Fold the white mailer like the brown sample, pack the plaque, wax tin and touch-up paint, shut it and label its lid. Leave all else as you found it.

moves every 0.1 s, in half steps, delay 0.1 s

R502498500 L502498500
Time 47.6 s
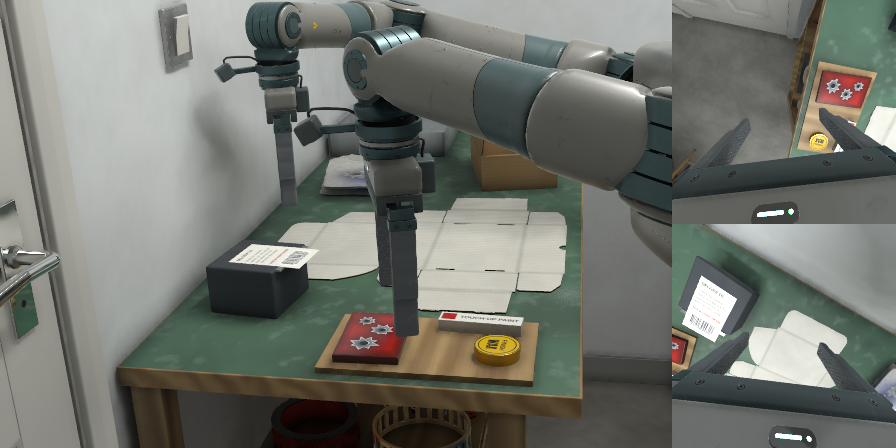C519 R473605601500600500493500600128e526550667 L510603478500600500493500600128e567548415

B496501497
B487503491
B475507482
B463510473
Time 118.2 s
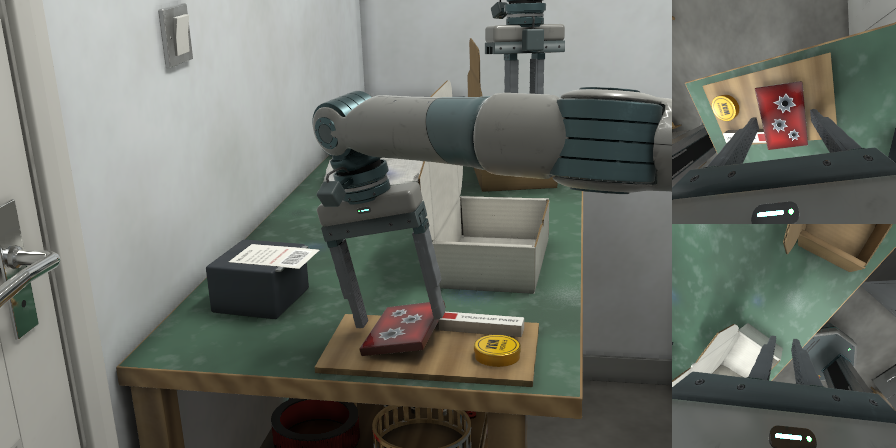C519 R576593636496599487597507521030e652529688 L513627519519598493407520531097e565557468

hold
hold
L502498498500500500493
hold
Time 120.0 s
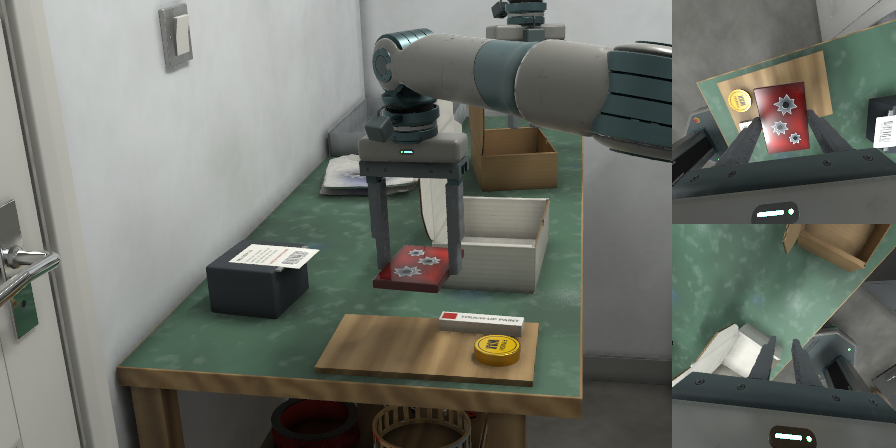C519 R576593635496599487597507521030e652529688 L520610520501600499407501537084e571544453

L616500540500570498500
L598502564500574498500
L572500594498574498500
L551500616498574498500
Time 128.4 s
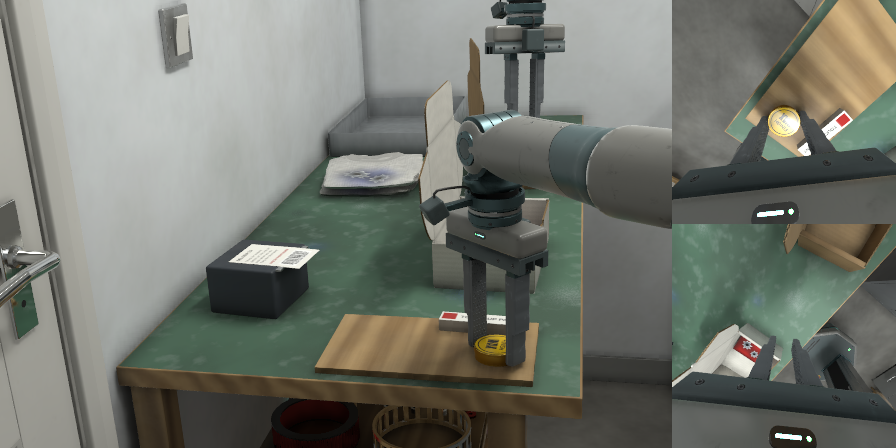C519 R576593635496599487597507521030e652529688 L541632502500600500444500583057e581558427

L500480500
L500456500
L502412502e505458507
L505382509500498500500e504442517
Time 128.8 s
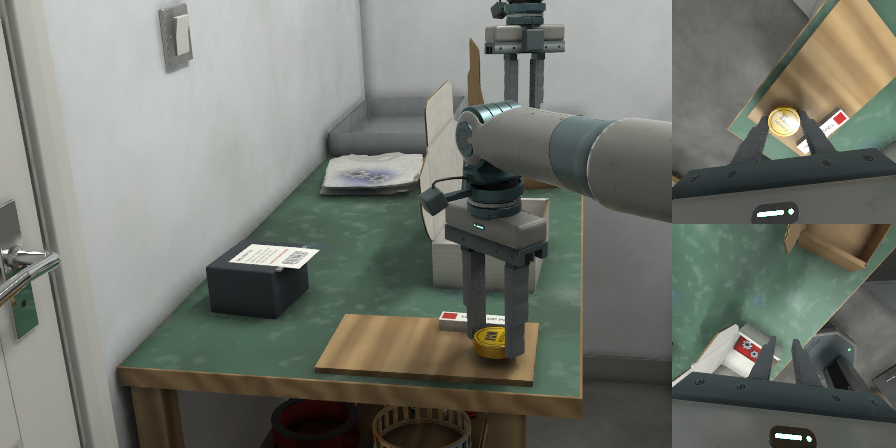C519 R575593635496599487597507521030e652529688 L541628502500600500444500583057e581557427

L512386546500490500500e490438541
L520416589500480500500e472446573
L527454627500470498500e456456601
L531478645500460500500e452464617
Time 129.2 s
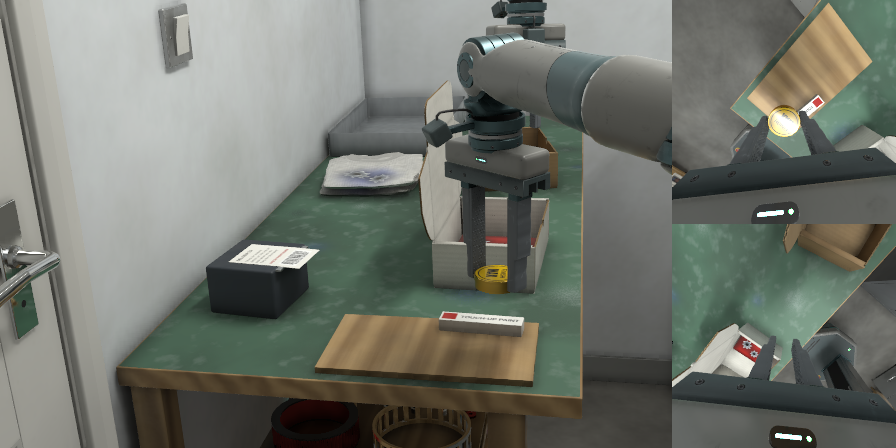C519 R576593635496599487597507521030e652529688 L543610512500600500438500578057e580547432

L532492654500456500500e455468627
L534496652500454500500e460472632
L534496652502454500500e468474635
L534496652502454500500e475476638
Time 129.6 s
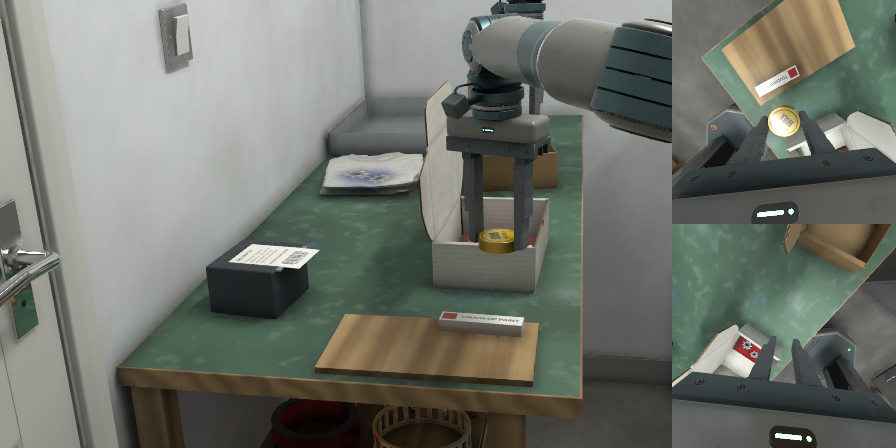C519 R576593636496599487597507521030e652529688 L549608539500600499419501558057e573540454

L534496652502456500500e483480643
L531500647502462500500e489488642
L525526630502476500500
L518558603
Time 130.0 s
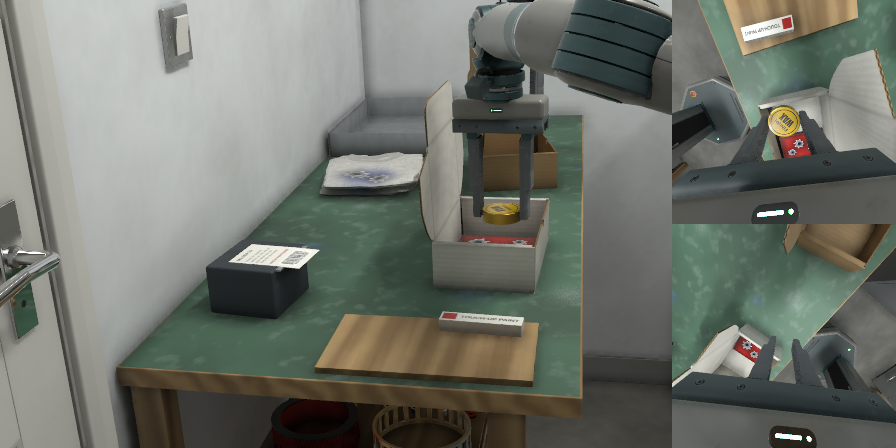C519 R576593636496599487597507521030e652529688 L554608566500600499407501536057e569535480

L510580560
L503586525502500502500
L500586502
L502580498
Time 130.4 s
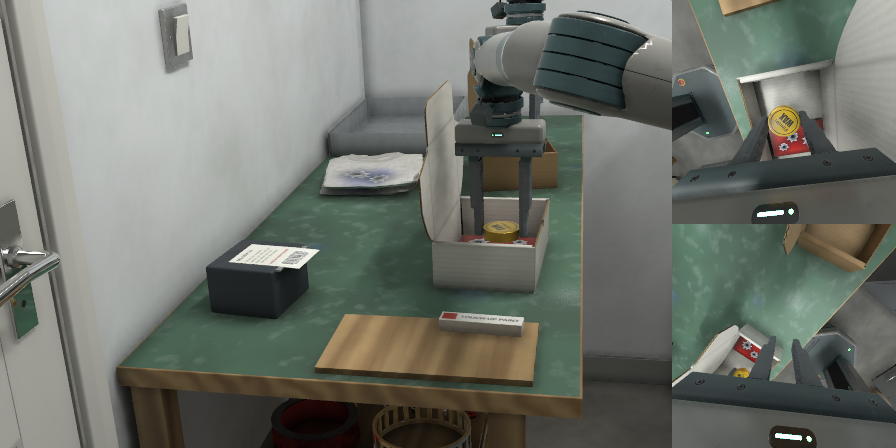C519 R575593636496599487597507521030e652529688 L556622577500600499406500533057e567542494

L503562496
L503542496
L500520498
hold
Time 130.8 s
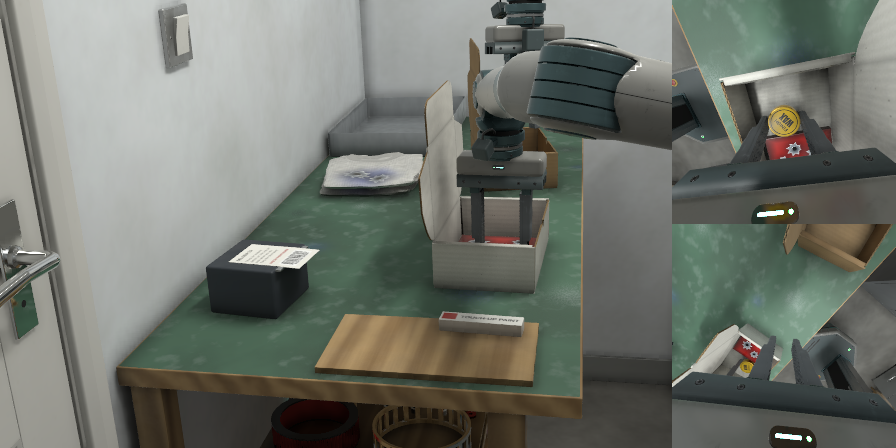C519 R576593636496599487597507521030e652529688 L556633577500600500406500533057e565548494

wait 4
L501498496
hold
hold
L503498496
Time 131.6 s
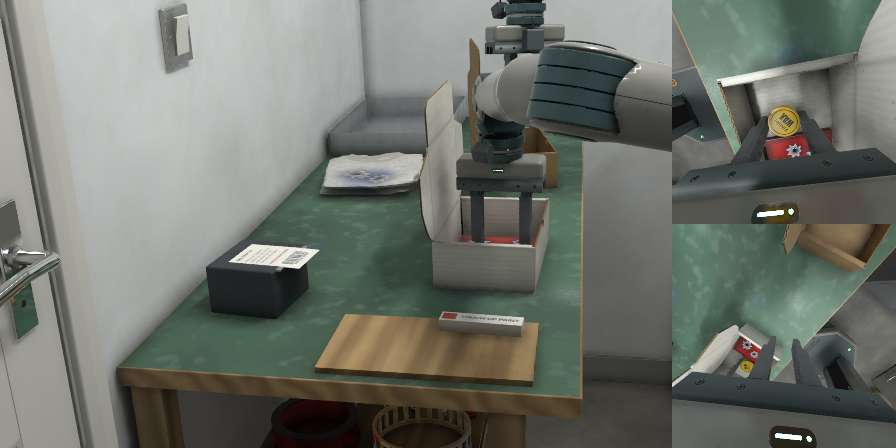C519 R576593636496599487597507521030e652529688 L556634577500600500406500533057e565549494

hold
hold
L500498498500500500507
hold
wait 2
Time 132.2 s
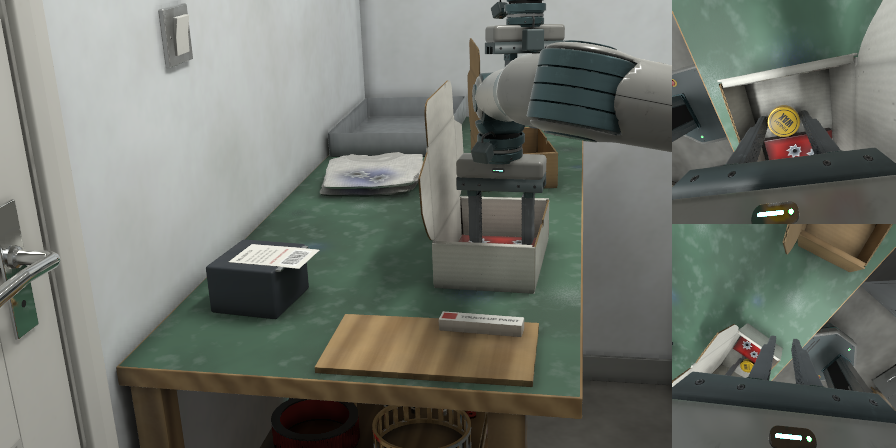C519 R576593636496599487597507521030e652529688 L556634577500600500406500533064e565549494

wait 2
L502490498e502494502
L502446498e508470497
L501398494e517444494
L496368481
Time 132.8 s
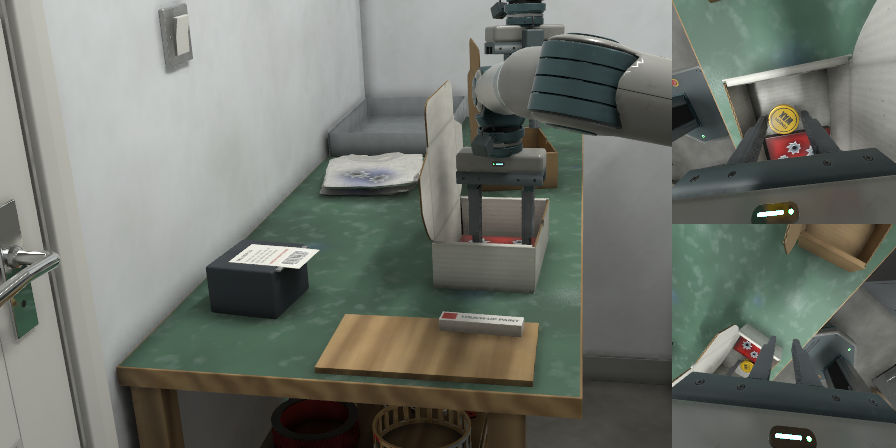C519 R575593636496599487597507521030e652529688 L556631577500600500406500533064e566547494

L493372463500504500500
L486412438500522500500
L482456421498542500500
L477486414496560501500
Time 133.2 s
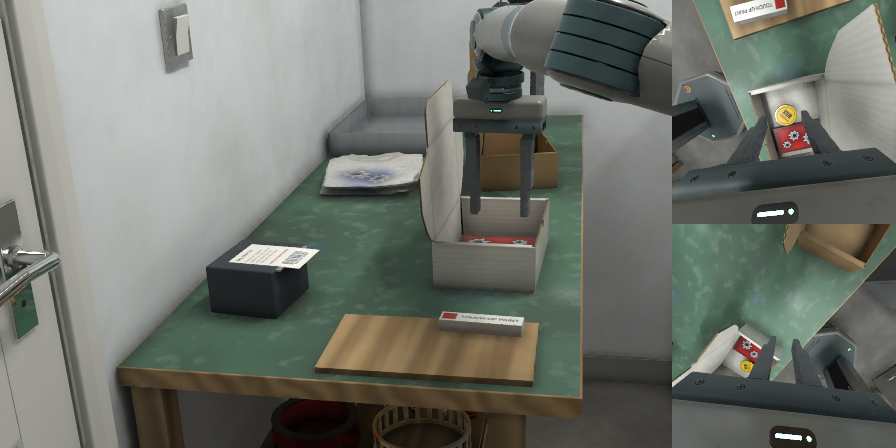C519 R576593636496599487597507521030e652529688 L554609570499600500408499540064e569537487

L477496414496568503500
L479498416496572503500e501514432
L479498416496572503500
L479498416496572503500
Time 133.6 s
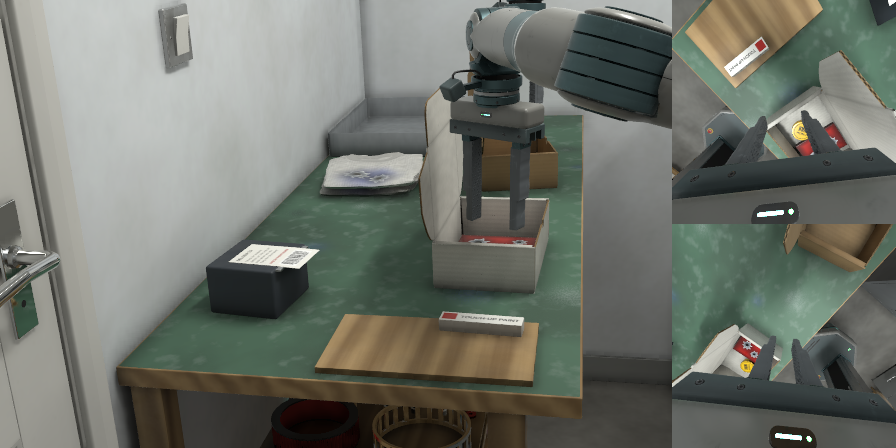C519 R576593636496599487597507521030e652529688 L550608555497600499433499574064e569539474

L479500416497572504500
L479500418497572504500
L479500418497572506500
L476498420497572506500e518518426
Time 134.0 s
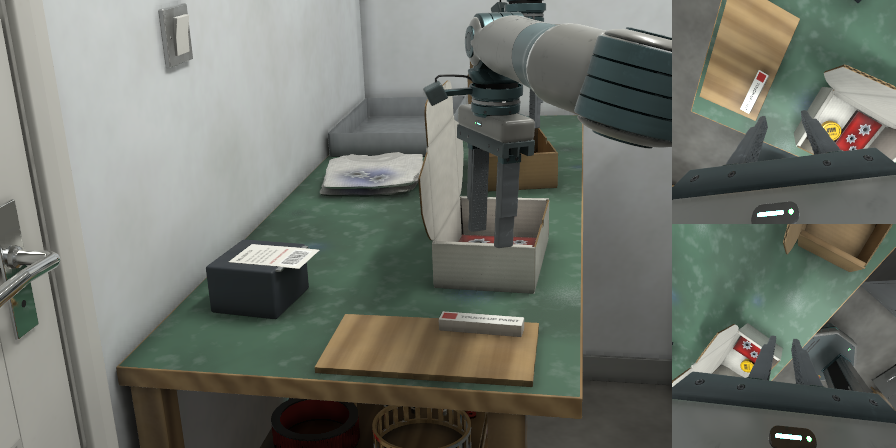C519 R576593636496599487597507521030e652529688 L545609540494600499472499596064e570542460

L476498422499572506500
L471502432499572504500
L465514443499568504500
L463552459499546504500
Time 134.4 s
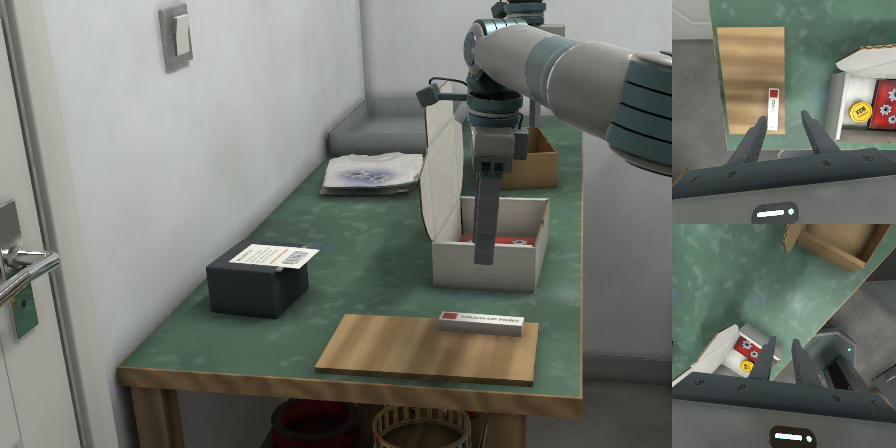C519 R576593635496599487597507521030e652529688 L540609527491600502517499599064e574546446

L467586473
L480576487
L491540495
hold
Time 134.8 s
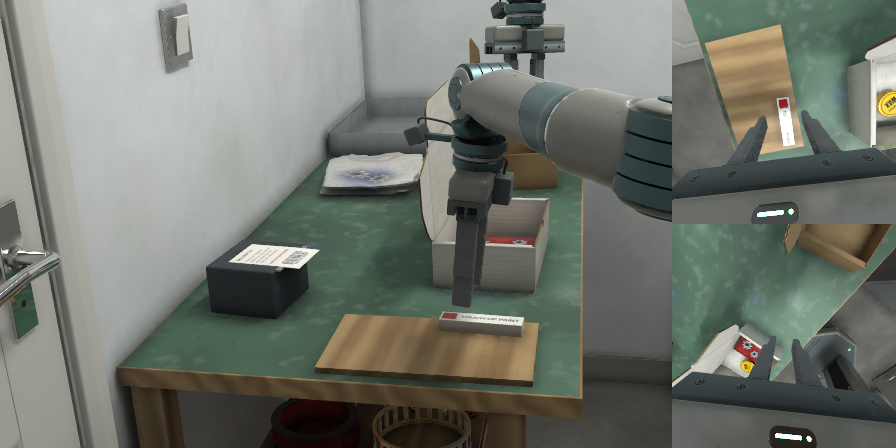C519 R575593635496599487597507521030e652529688 L535621522491599504531500595064e574555441

hold
hold
L502498500500502500500
hold
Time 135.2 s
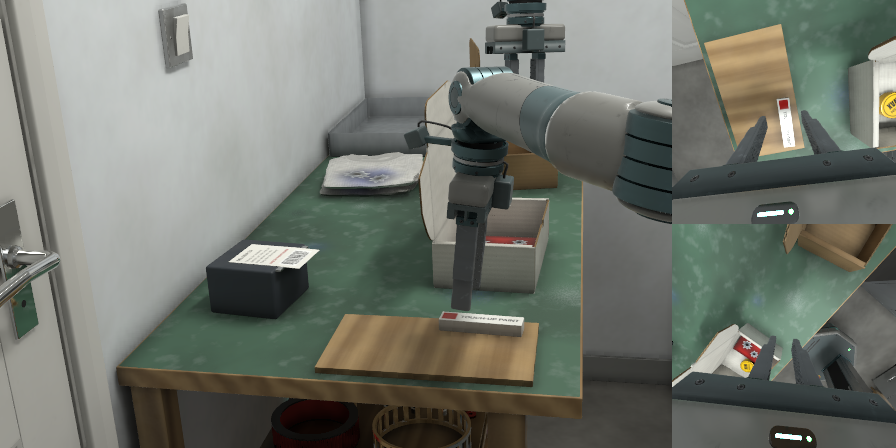C519 R576593635496599487597507521030e652529688 L535622522490599504531500595064e574556441

L510498497500500500476e502494498
L527498492500500500500
L532510490
L523532493
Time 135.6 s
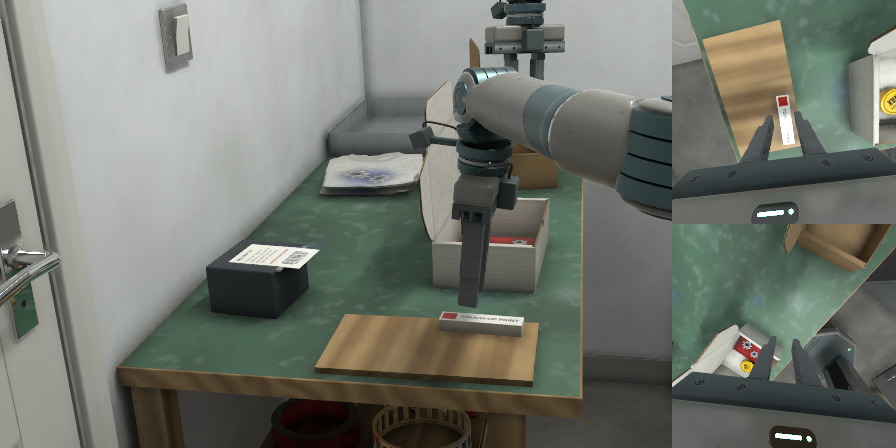C519 R576593636496599487597507521030e652529688 L537622522490599503532500595040e574555440

L510550497
L504556499
L500542498
L502522498
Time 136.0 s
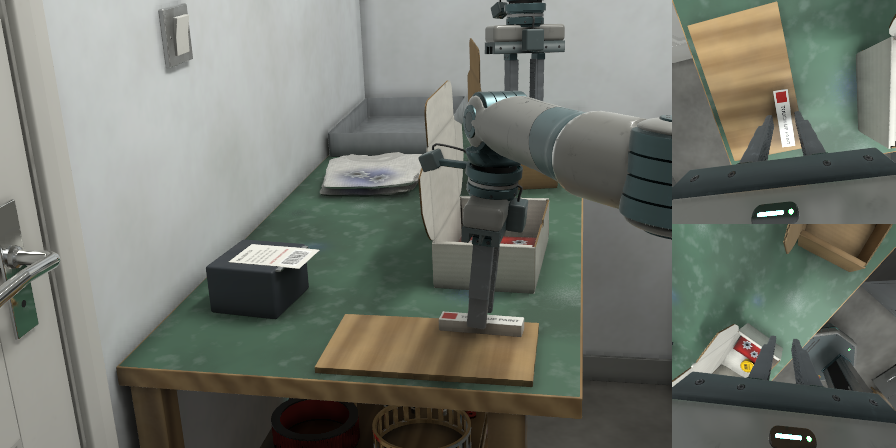C519 R575593635496599487597507521030e652529688 L539630521490599503532500595040e574558439

hold
hold
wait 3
L502498500
L502498502
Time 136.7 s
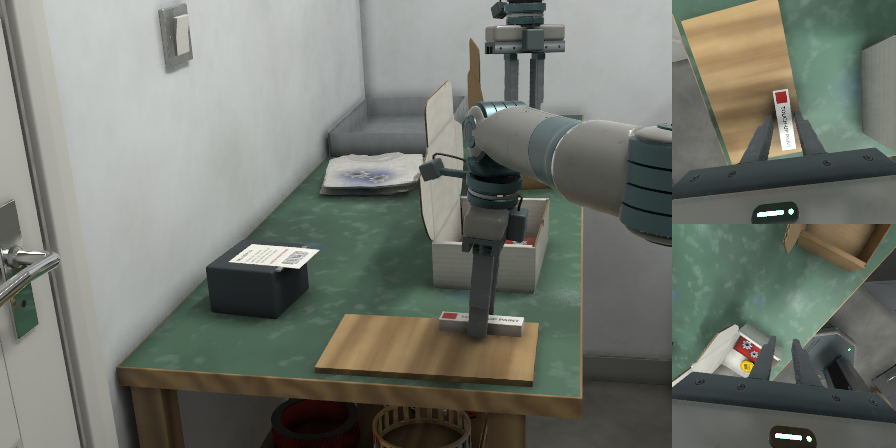C519 R576593635496599487597507521030e652529688 L539632521490599504532500595040e574560438

hold
hold
hold
L502498498500500500497
L502498498500500500496
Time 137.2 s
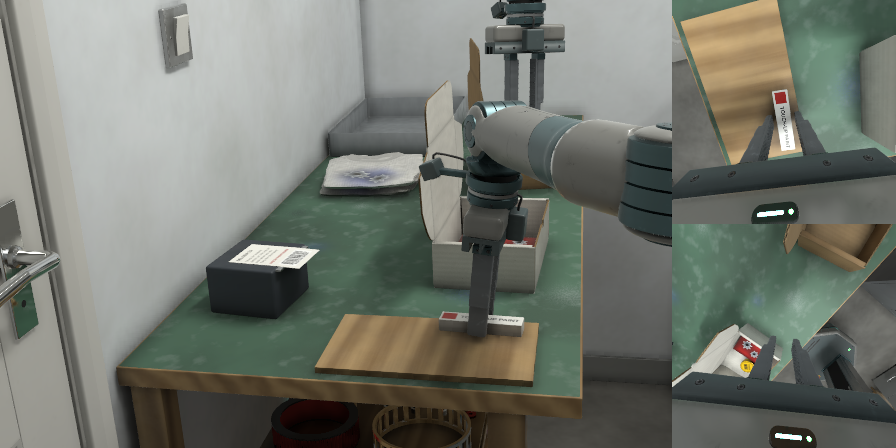C519 R576593635496599487597507521030e652529688 L539632521490599504532500595040e574560439

L502498498500500500497
hold
L502498500500500500497
hold
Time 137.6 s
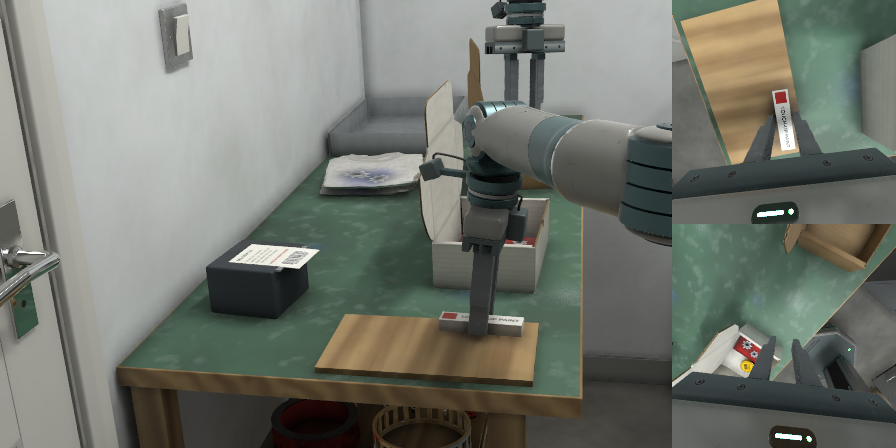C519 R576593635496599487597507521030e652529688 L539632521490599504532500595034e574560439

L500498500500500500497
hold
L502498500500500500497
hold
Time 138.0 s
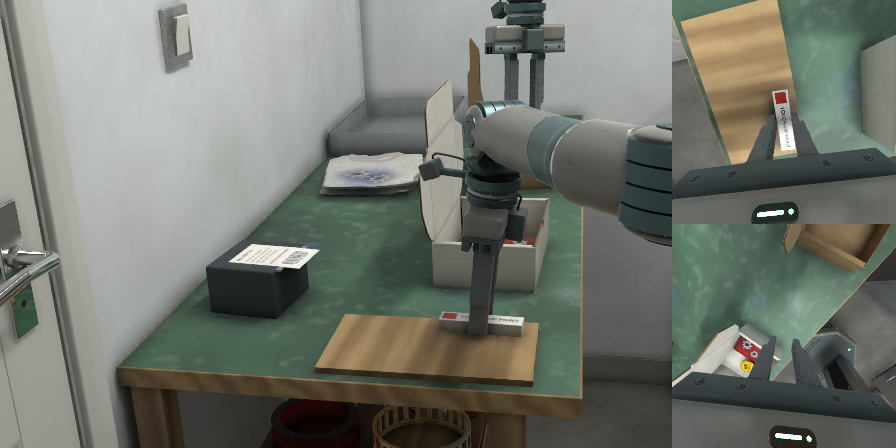C519 R576593635496599487597507521030e652529688 L539632521490599503532500595028e574560439

L502498498500500500497
hold
hold
hold
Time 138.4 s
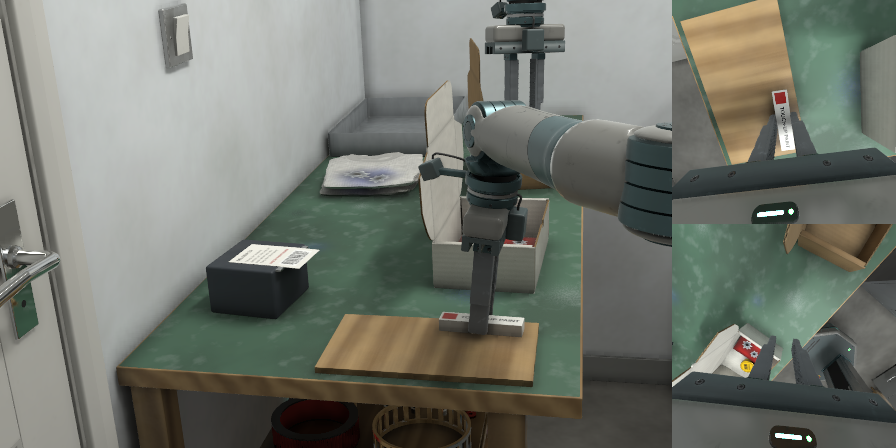C519 R576593635496599487597507521030e652529688 L539632521491599503532500595025e574560439

L502480500
L502458500
L502418500e505458505
L503390506e507442511
L511388536500504502500
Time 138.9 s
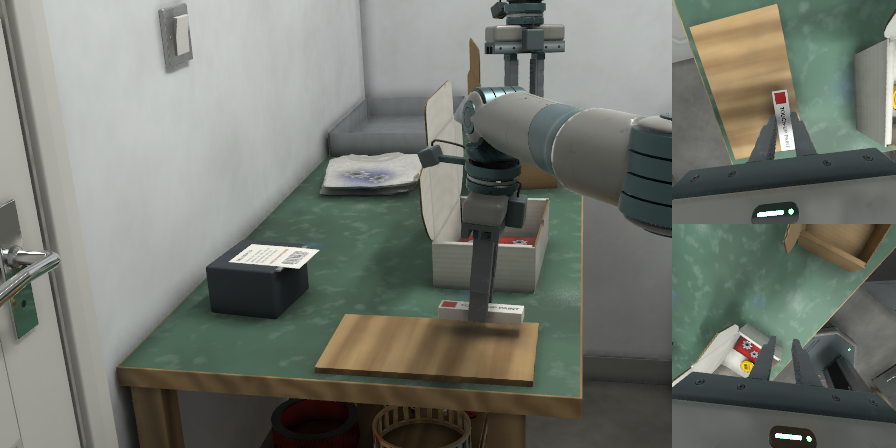C519 R575593635496599487597507521030e652529688 L539626521491600503532500595025e574557439

L522412574500508500500
L530448609500510500500
L535474628500514500500
L538490636500516500500e468482619
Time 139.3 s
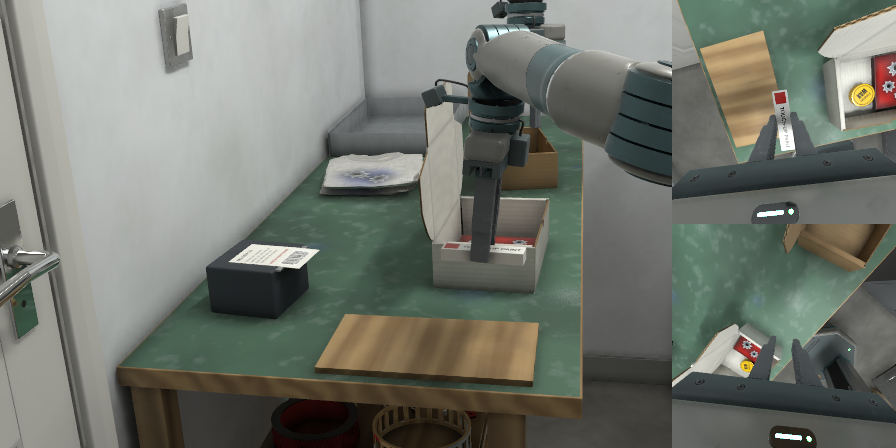C519 R576593635496599487597507521030e652529688 L542609532490599504535500594025e572547448

L538494638500516500500e473482624
L530494637500512500500e479486628
L515500629500510500500e483496625
L483528599
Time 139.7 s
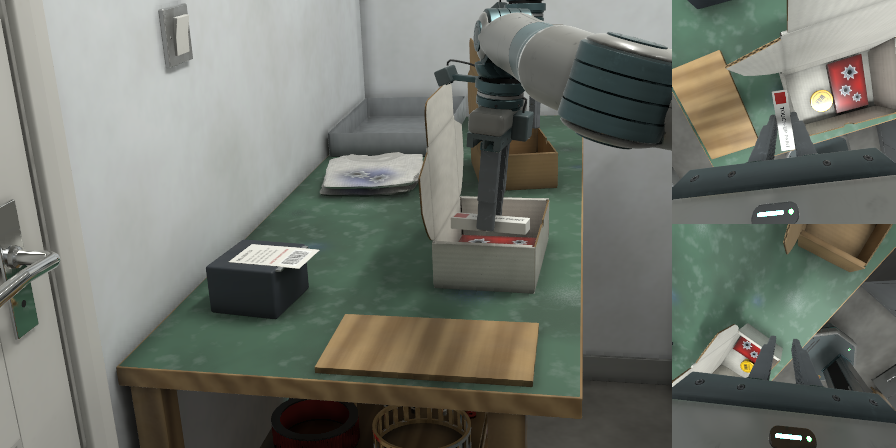C519 R576593636496599487597507521030e652529688 L547608554491600504543500590025e568544470

L458558561
L458580525
L477586505
L492586497
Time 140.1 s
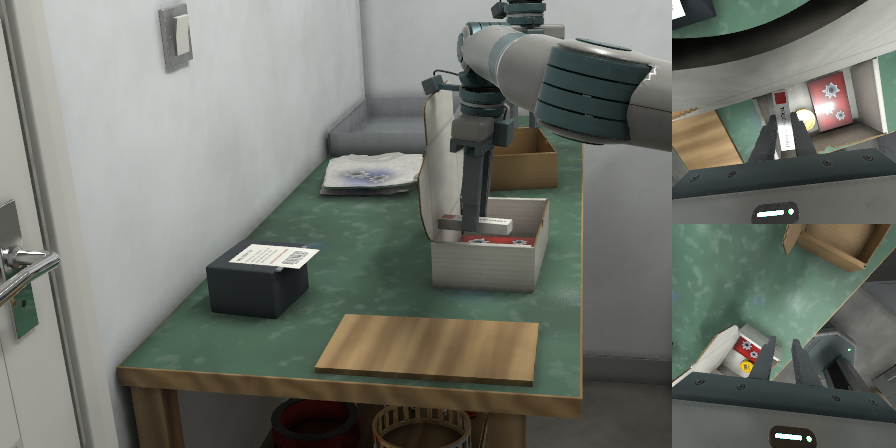C519 R576593636496599487597507521030e652529688 L543616571492600504546500589025e565549485

L500582498502500502508
L500564498
L502542498
L503524496
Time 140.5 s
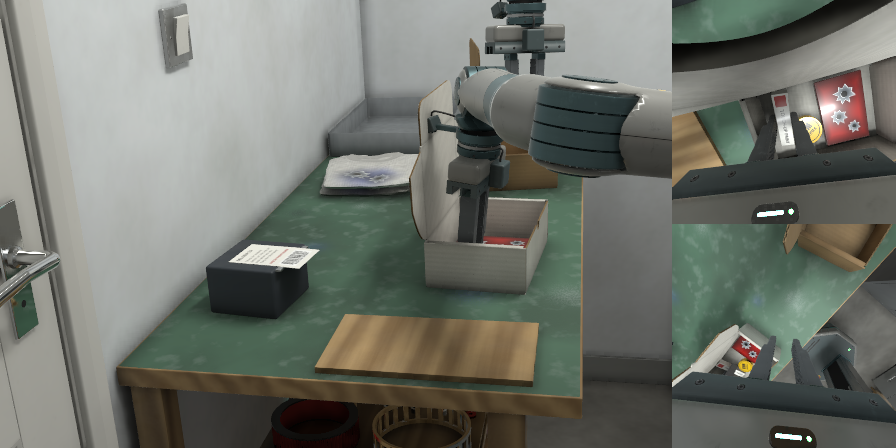C519 R576593636496599487597507521030e652529688 L542631571491599505546500589026e563557484

hold
L501522496
hold
hold
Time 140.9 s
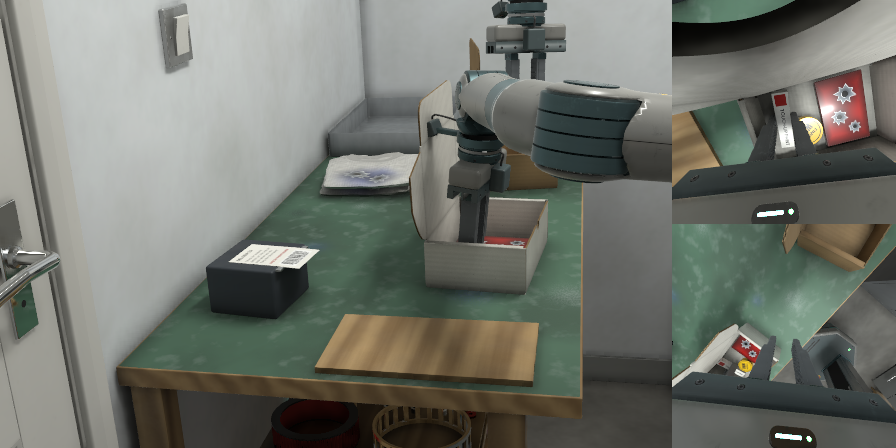C519 R576593635495599487597507521030e652529688 L543631571491599506546499589025e563558483

hold
hold
L501506496492496501500
L501494496486492500500
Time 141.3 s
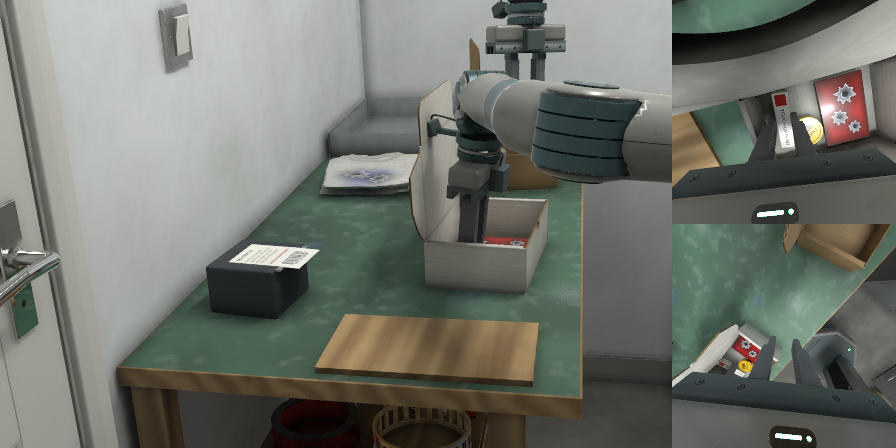C519 R576593635496599487597507521030e652529688 L542631571491599506546498589025e563558483

L500490486476484495500
L499492480475480491500
L499498480481484491500
L500506488
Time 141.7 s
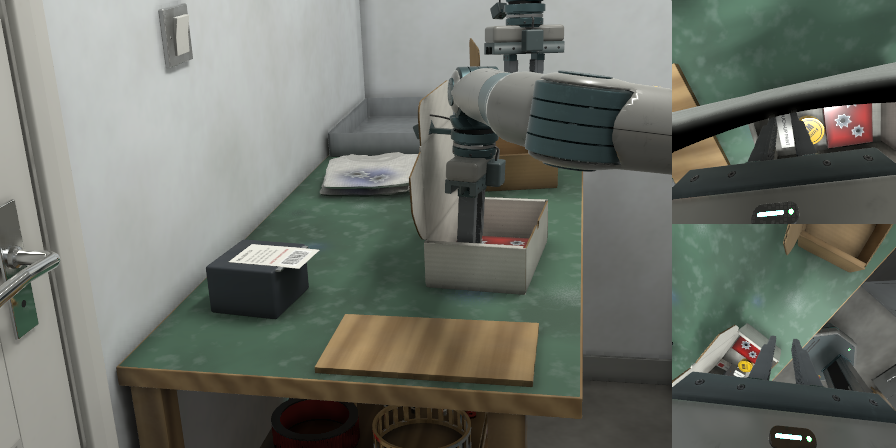C519 R575593636496599487597507521030e652529688 L542630570494600494539507592025e563556490

L501514494
L503516496
L502512498
hold
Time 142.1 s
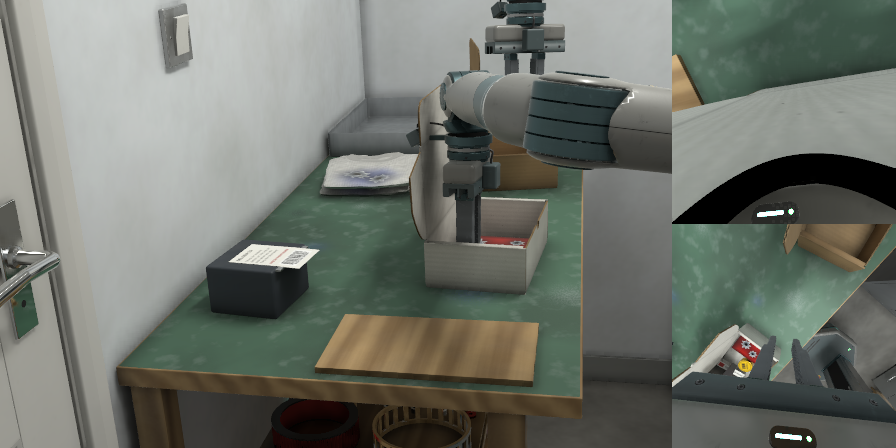C519 R576593636496599487597507521030e652529688 L542632568497599490536511593026e563557492

hold
hold
L502498498502500500510
L502498498502500500506
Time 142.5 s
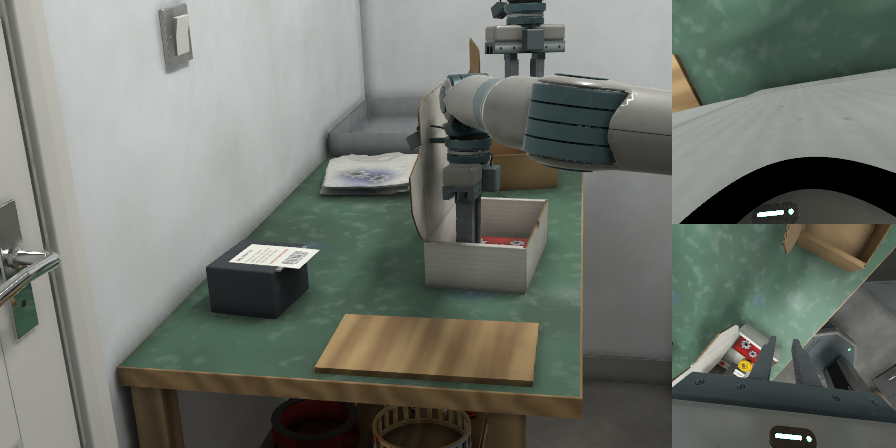C519 R576593636496599487597507521030e652529688 L542633568497599490536511593025e563557492

hold
L502490498
L512450502505498505500e505470491
L524404503511496508500e511442475
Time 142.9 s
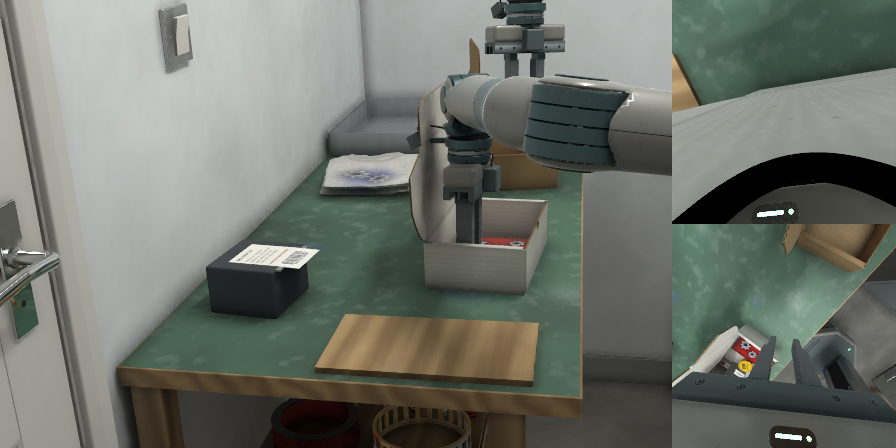C519 R576593636496599487597507521030e652529688 L542633568497600491536510593031e563557492

L533372496518496504500e514434457
L534370486518494498500e515442448
L521396479517478494500e515454452
L508424473513456490500e512470459
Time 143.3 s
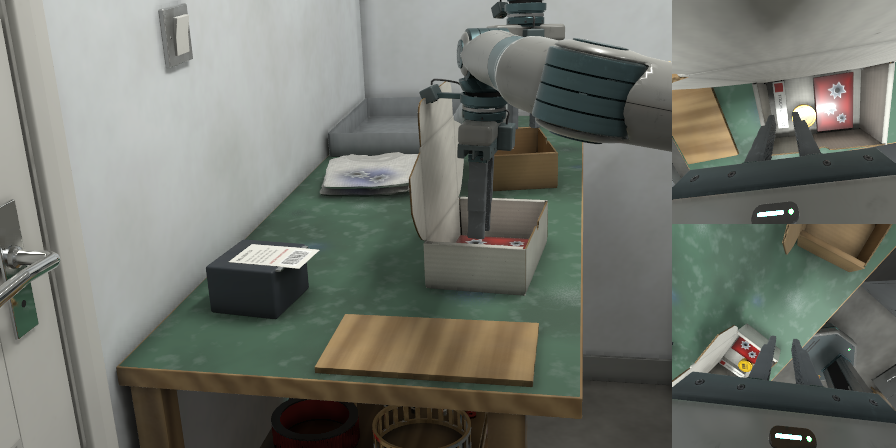C519 R576593636496599487597507521030e652529688 L546617569494600498534504594031e565546485

L496442467510442487500
R498496498500502500500 L491448464508438487500
R487484492496510499500 L489450460508436487500
R471472488492522499500 L489452460510436487500
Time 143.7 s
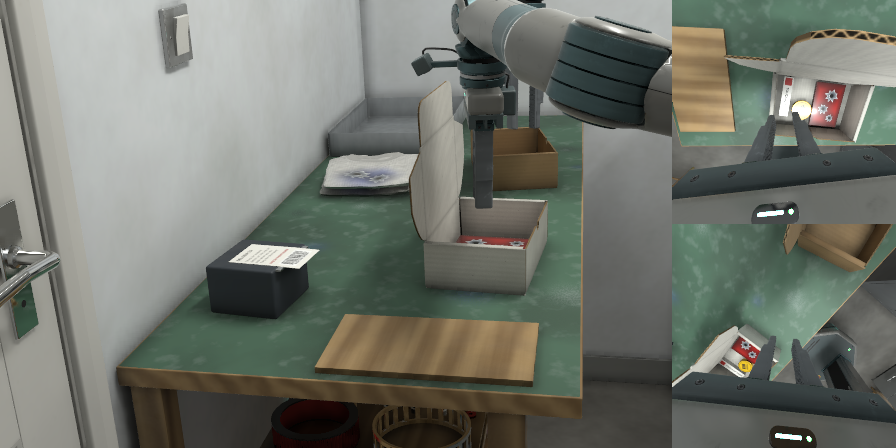C519 R576593636496599487597507521030e652529688 L547603564499600505508495600031e568541477

R460466484488528498500 L485452462510436487500
R456464484488532498500 L478454465510438487500
R455464486488532498500 L470454468508438485500e509484475
R455464486488532498500 L462454471508438485500
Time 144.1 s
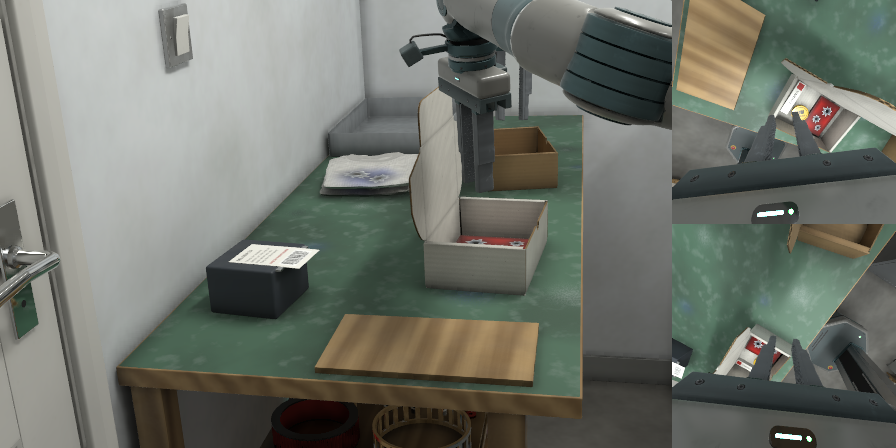C519 R569588634494598481600507506030e649528685 L544593557504599512464490593031e570538469

R453466488488530498500 L455454474508438483500
R451472489488530496500 L451458477508438483500
R444484495489530492500 L446462481508438483500
R440494496489528488500e447502461 L443466486506440483500
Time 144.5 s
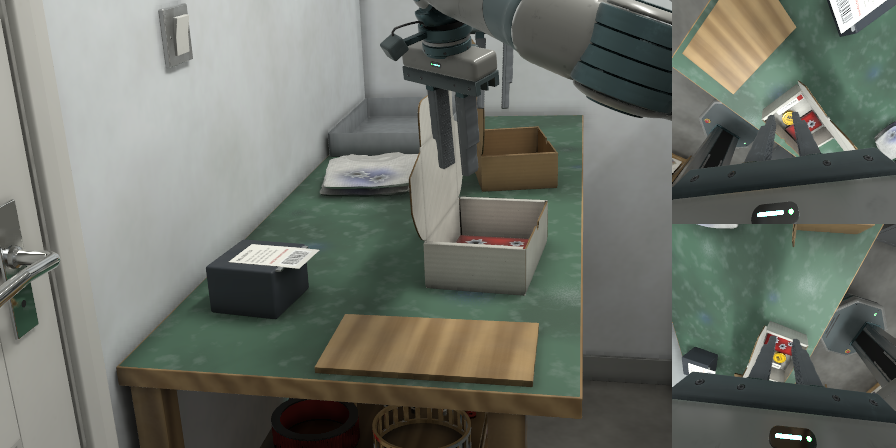C519 R560582632492597475599505486030e644526682 L536585552509598520430492571031e571536466

R441502500491524489500 L433482501503446480500
R447506501491522489500 L421496516499454476500
R457506502493518491500 L426508524499464478500
R473504502 L453508518
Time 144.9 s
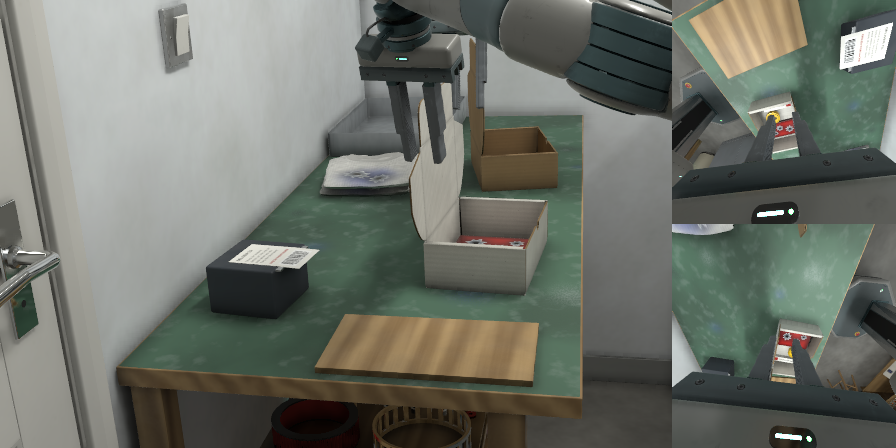C519 R551582631494596471596497472030e635527675 L525581551512596526411499546031e570537472

L483502508
hold
L504496497500500502500
hold
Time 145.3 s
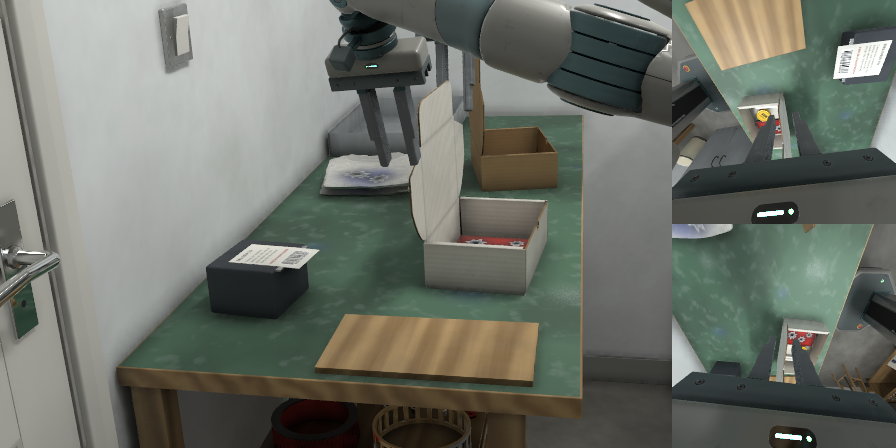C519 R546583632496595469594493466030e632528673 L517582554517595527406507534031e568538480

hold
L502500500
R502500500 L504500501
L504500499
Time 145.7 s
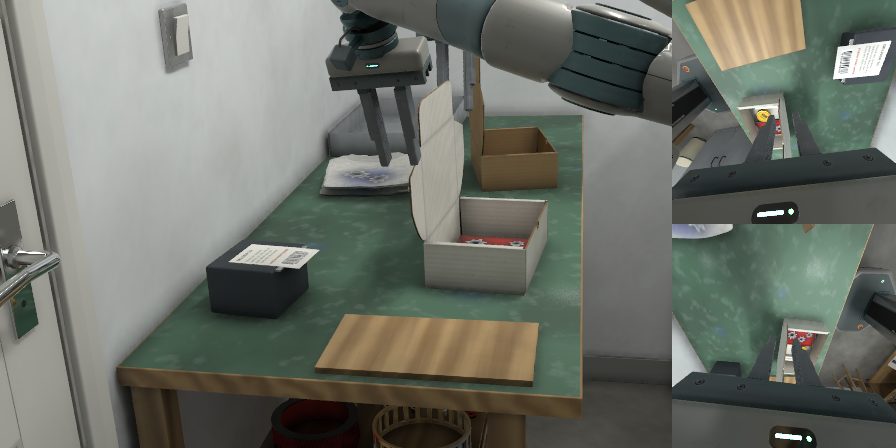C519 R546583632496595469594493466030e632528673 L517583554517595527406507534031e568538481

L502500498
hold
hold
hold
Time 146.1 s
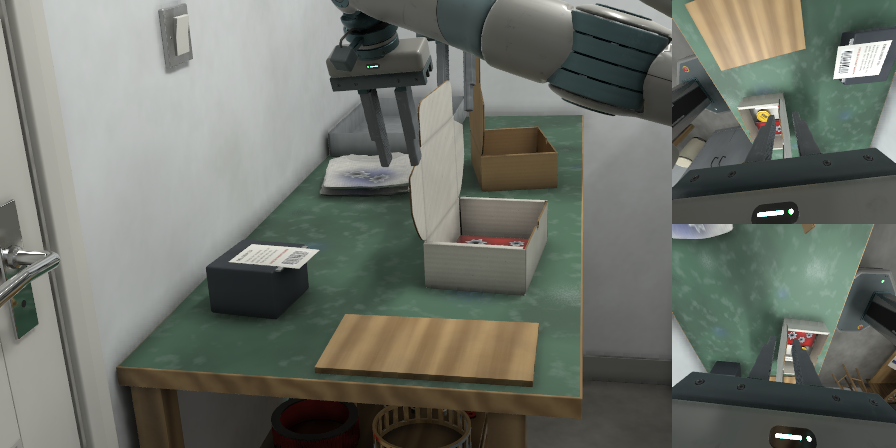C519 R546583632496595469594493466030e632528673 L517583554517595527406507534031e568539480

R501514490500500500526 L506514501500500500525
R498534482 L510534503
R497552475 L511554508e493522491
R497558477 L511558512
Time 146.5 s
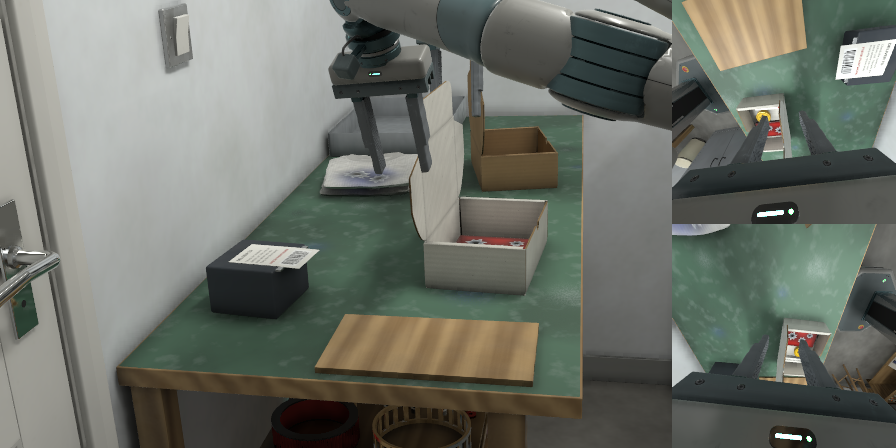C519 R546587630496595469594493466056e631529674 L518587555517595527406507534056e568540480

R500540484 L509540509
R503520492 L507518505
hold
hold
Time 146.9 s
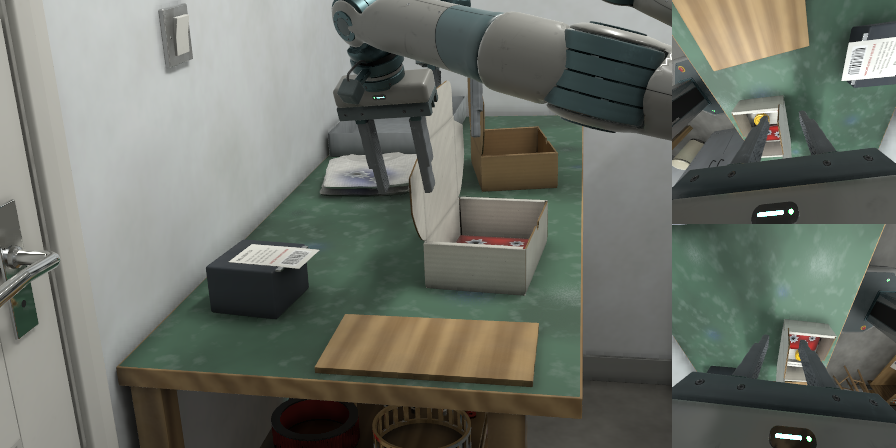C519 R545594628496595469594493466056e630532674 L519593556517595527406507534056e567542478

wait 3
R502496498
L504496497
R503496496
hold
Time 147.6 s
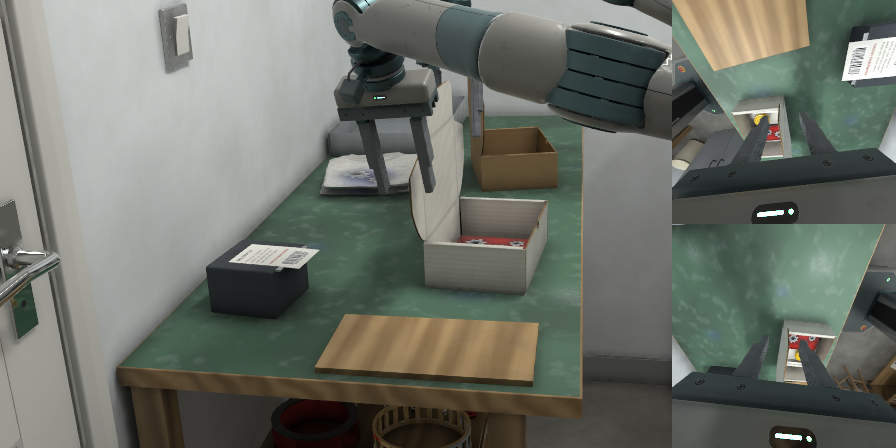C519 R545593628496595469594493466056e630532674 L519593556517595527406507534056e567542478

hold
hold
R502498500500500500460 L502498500500500500460
R502498500500500500460 L502498498500500500460
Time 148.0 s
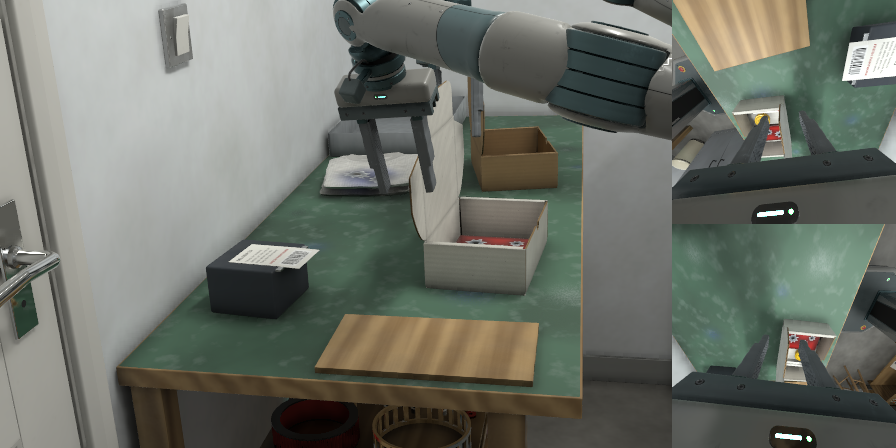C519 R545593628496595469594493466056e630532674 L519593556517595527406507534056e567542477

R502498498500500500460 L502498498500500500460
R502498498500500500477 L502498498500500500482
hold
hold
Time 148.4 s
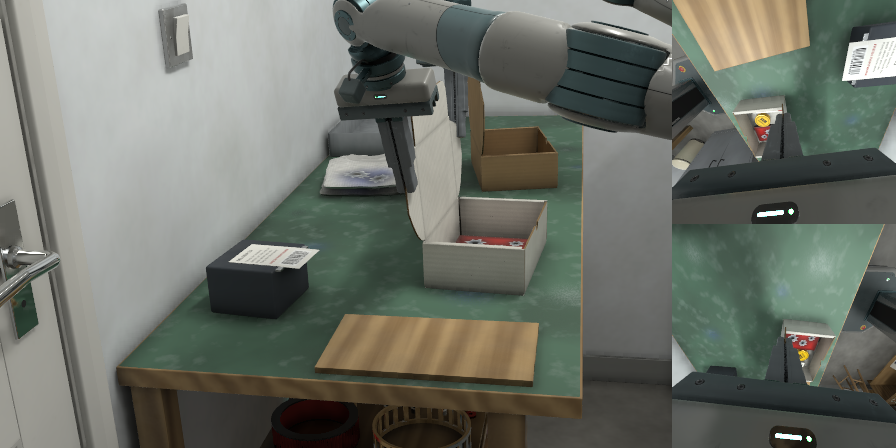C519 R546593628496595469594493466002e630532674 L519593556517595527406507534002e567542477

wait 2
R504498499502502502500 L504498499500496500500
R511496495502518502500 L512498498499482504500
R519496491505536505500e535472513 L521498495499464506500
R528496486505554507500e547458514 L531498492501446508500
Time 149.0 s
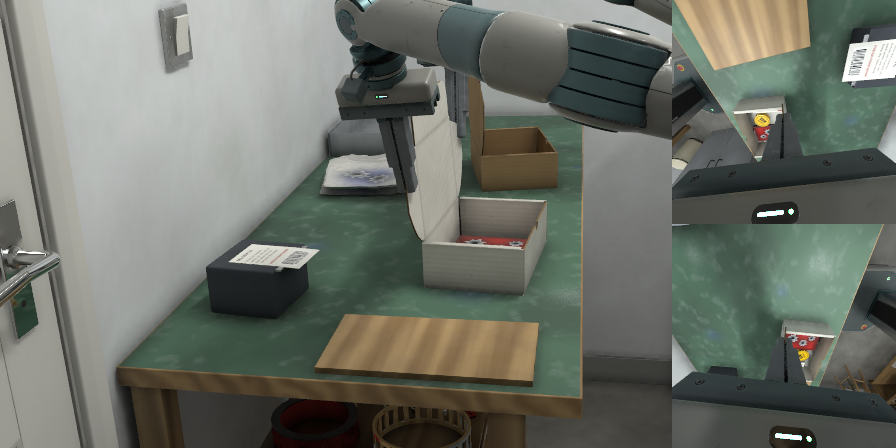C519 R546593628495595469593493463002e631531675 L520593556515595527405506531002e567542476

R533498480505564507500e551450509 L537498493501436508500
R531498476505570507500 L539498497501430506500
R528498475503572504500 L536500501501428504500
R524498473503572504500e520460485 L536500505501428504500
